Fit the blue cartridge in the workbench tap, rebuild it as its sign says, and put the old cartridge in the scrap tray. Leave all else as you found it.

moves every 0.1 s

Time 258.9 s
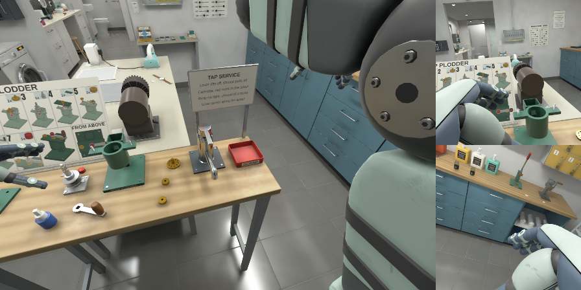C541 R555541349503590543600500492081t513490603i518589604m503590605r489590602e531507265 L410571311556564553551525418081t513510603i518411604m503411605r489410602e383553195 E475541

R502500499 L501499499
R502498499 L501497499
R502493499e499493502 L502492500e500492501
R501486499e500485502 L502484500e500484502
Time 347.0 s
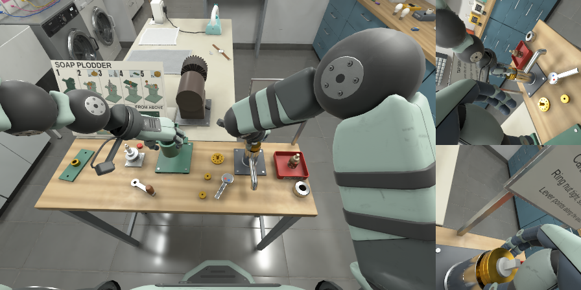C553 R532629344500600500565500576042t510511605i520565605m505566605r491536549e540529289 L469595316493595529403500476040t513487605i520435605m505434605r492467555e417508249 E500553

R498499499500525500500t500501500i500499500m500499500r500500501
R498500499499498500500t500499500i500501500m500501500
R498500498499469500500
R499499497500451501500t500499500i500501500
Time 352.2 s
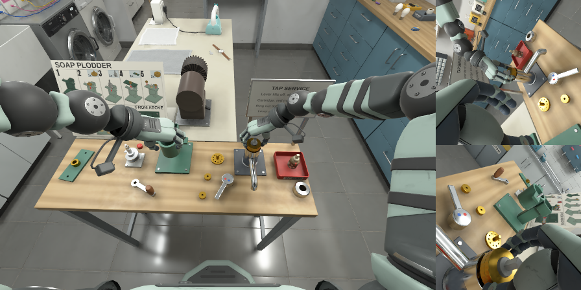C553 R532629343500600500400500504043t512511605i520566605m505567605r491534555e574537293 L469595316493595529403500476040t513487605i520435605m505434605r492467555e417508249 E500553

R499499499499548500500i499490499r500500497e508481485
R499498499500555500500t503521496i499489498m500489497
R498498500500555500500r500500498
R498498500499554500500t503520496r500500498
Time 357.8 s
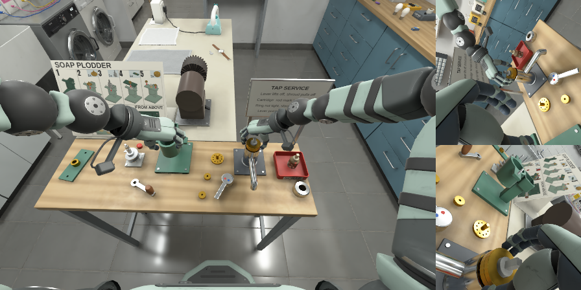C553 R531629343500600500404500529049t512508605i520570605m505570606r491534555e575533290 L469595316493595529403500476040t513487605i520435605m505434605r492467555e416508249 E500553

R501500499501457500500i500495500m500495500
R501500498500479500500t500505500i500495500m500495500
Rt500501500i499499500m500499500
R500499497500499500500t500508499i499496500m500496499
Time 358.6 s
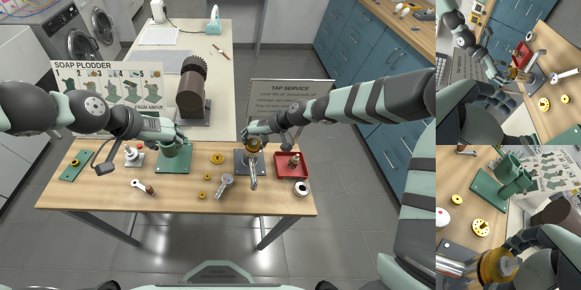C553 R531630343500600499414500552042t512512604i520566605m505567605r491534552e576533289 L469595316493595529403500476040t513487605i520435605m505434605r492467555e416508249 E500553

R498498499500555500500r500500498
R498498500499554500500m500488497r500500498
R498498500499553500500
R498499500500551500500r500501498
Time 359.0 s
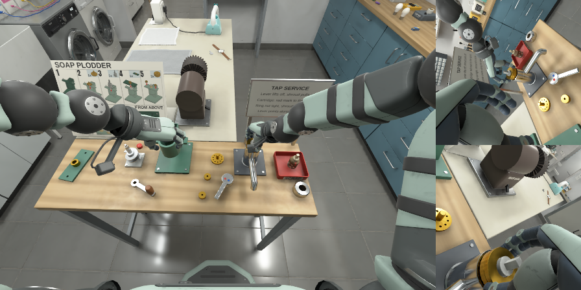C553 R531630343500600499479501598041t511512604i520565605m505566605r491534550e566525286 L469595316493595529403500476040t513487605i520435605m505434605r492467555e417508249 E500553

R497499499500551500500
R498499500499553500500
R498499500499554500500t504521496r500501498
R499499500499555500500
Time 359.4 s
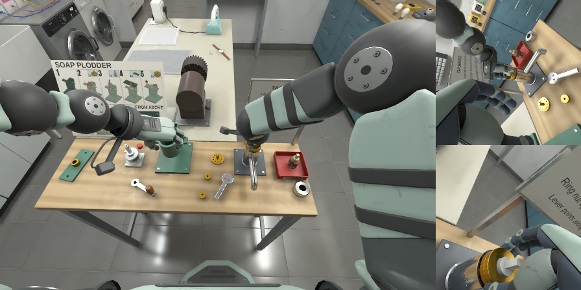C553 R532629344500600500555500583041t511512604i520565605m505566605r491536548e545527288 L469595316493595529403500476040t513487605i520435605m505434605r492467555e417508249 E500553

R499499499499547500500t503513498i499494499m500493498r500500499
R499499499500527500500t500502500i500499500m500499500r500499501
R498499499500501500500t500499500i500501500m500501500
R498499499500472500500
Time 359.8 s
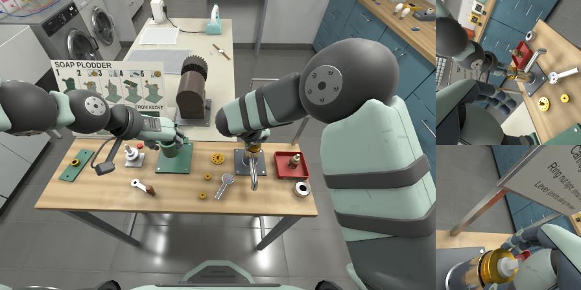C553 R532629344500600500573499568045t511511604i520567605m504569605r491535548e537532289 L469595316493596529403500476040t513487605i520435605m505434605r492467555e417508249 E500553

R499499498500453500500t500499500i500501500
R500499497500447501500t500499500i500501500m500501500
R500499498500446501500t500496500i500504500m500503500
R501500499501448500500i500505500m501504500r500500503
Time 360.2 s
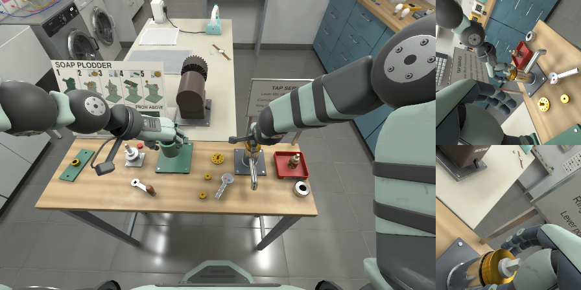C553 R531629344500600499502501600050t511508604i521570606m504571605r491535548e553524287 L469595316493595529403500476040t513487605i520435605m505434605r492467555e417508249 E500553

R501500499501449500500t501497500i500503500r500499505e555506499
R501499499501448500500t501499500m501500500
R502499499501446500500t501500500i499500500m500499500r500499504
R502500499501445500500
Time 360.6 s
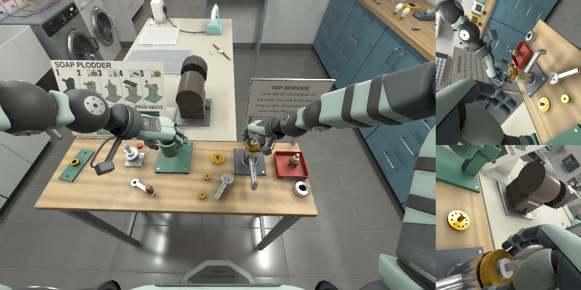C553 R531629343500600500430501572053t512507604i520572605m505572605r491533554e573528287 L469595316493595529403500476040t513487605i520435605m505434605r492467555e416508249 E500553

R502500499501444500500t501502500i500498500m500498500r500500502
R502500498501444500500t500505500i500496500m500495500
R501500498501450500500t500505500i500496500m500495500
R501501498500470500500t500505500i500495500m500495500
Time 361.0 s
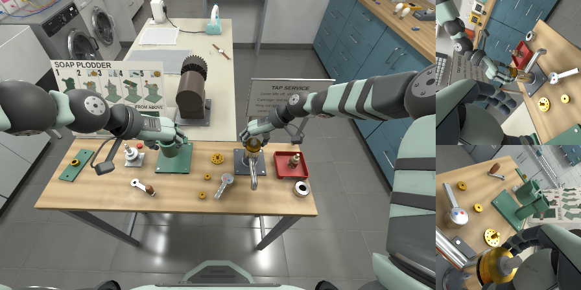C553 R532629343500600500400500504045t512510604i520568606m505568605r491534555e575537292 L469595316493595529403500476040t513487605i520435605m505434605r492467555e417508249 E500553

R500500498t500499500i500495500m500500499
Rt500501500i500499500m500499500
Rt500510499i500497499m500495499r500500499
Rt501518497i499494499m500491498r500500497
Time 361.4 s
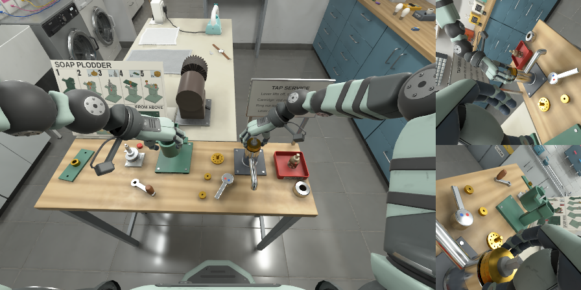C553 R532629343500600500400500500044t512511604i520567605m505568605r491534555e575538293 L469595316493595529403500476040t513487605i520435605m505434605r492467555e417508249 E500553

Rt502521497i499491499m500490498
R500500499m500490498r500500498
Rt501520496i499489498m500488497r500500498
Rr500500498
Ri499490499r500500498
hold
Rr500501498
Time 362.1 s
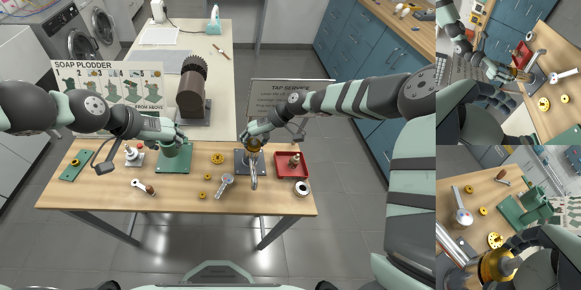C553 R532629343500600499400500501041t513512604i520566605m505567605r491534550e574538293 L469595316493595529403500476040t513487605i520435605m505434605r492467555e417508249 E500553

R500500499500514500500
R499499499500535500500
R499499500500549500500t502521496r500501498
R499499500500554500500
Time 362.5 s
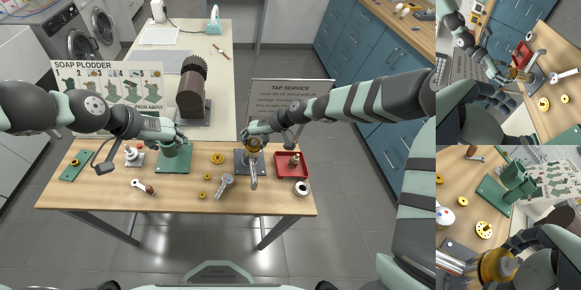C553 R531630343500600499410500544041t512512604i520566605m506567605r491535548e576532289 L469595316493595529403500476040t513487605i520435605m505434605r492467555e416508249 E500553

R499499500499555500500e489483492
R498499500499555500500
R498499500500553500500
R498499500500551500500
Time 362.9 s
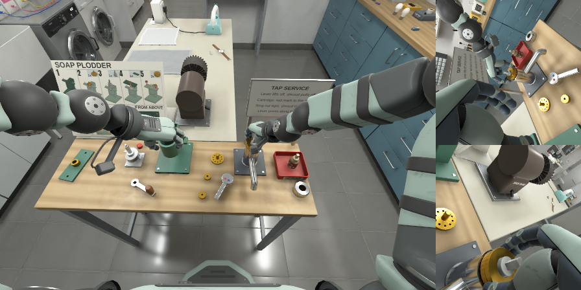C553 R531630343500600499471501596041t512512604i520565605m506567605r491535547e566525287 L469595316493595529403500476040t513487605i520435605m505434605r492467555e417508249 E500553

R499500500499551500500
R499500500499553500500
R499500500499555500500
R500500500499555500500
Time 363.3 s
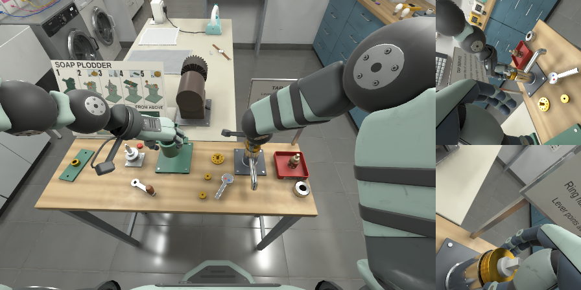C553 R532629344500600500548500588041t512512604i520565605m506567605r491535547e545527289 L469595316493595529403500476040t513487605i520435605m505434605r492467555e417508249 E500553

R500500499500545500500t502512498i499495499m500494499
R500500499500525500500t500501500i500499500m500499500
R499500498499498500500t500499500i500501500m500501500
R499500498499470500500
